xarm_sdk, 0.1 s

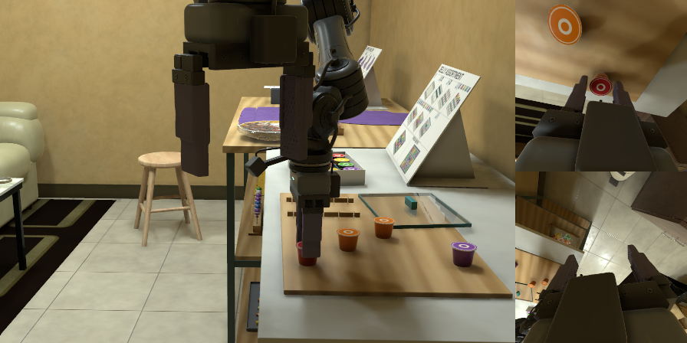R 578 -213 278, 0 0 -100, 0 -100 0, 94. L 306 104 43, 0 0 -100, 85 -53 0, 49. Base. Camera 1000 -517 389, -78 58 -24, 60 80 1
right.set_servo_cartesian([577.9, -213.3, 278.3, -180.0, 0.1, 0.0])
right.set_gripper_position(850)
left.set_servo_cartesian([305.6, 103.7, 42.7, 179.9, -0.3, 57.9])
left.set_gripper_position(441)
base.move(0.0, 0.0, 0.0)

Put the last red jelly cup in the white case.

left.set_servo_cartesian([305.7, 103.6, 43.1, 179.9, -0.3, 57.9])
left.set_gripper_position(342)
base.move(-0.1, -0.1, 0.0)
